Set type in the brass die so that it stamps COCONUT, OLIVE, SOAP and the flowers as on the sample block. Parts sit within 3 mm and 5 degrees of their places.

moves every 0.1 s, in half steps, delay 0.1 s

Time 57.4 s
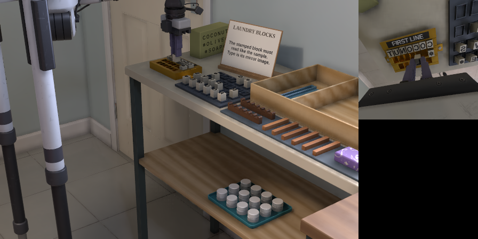C525 R496663725500600500558500418015e407613735

R503510500
R503520500500498500500
R500524500
R500522500
R500524500
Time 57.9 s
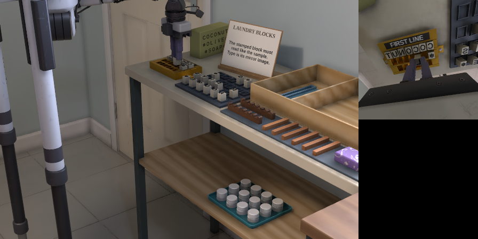C525 R496666725500600500559500419015e407615735

R500526500500500500510
R500520500500500500508
hold
hold
R500496500
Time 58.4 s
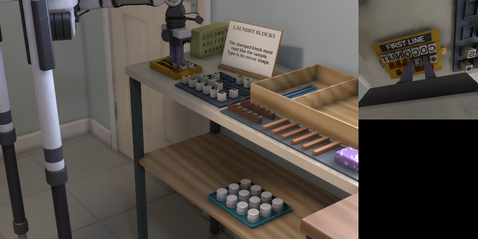C525 R496671725500600500559500419024e407617735

R500482500
R501468499
R508460488
R518464473
R536478447
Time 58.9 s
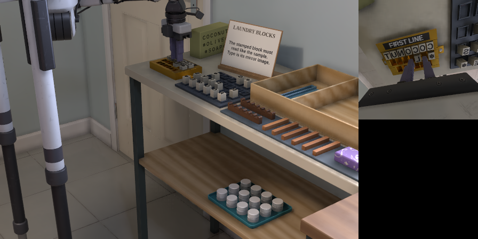C525 R497665725500600500559500419023e408614735

R551492425
R560500411
R562502408e588504495
R561506410
R556512416
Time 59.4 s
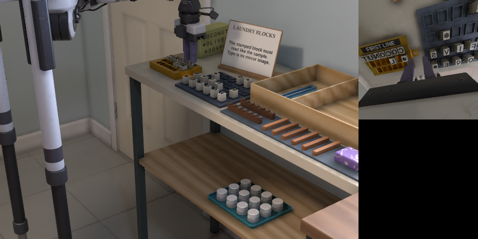C525 R509663707500600500559500419023e425612735

R543516436
R530516457
R516510479
R504504493500502500500
hold
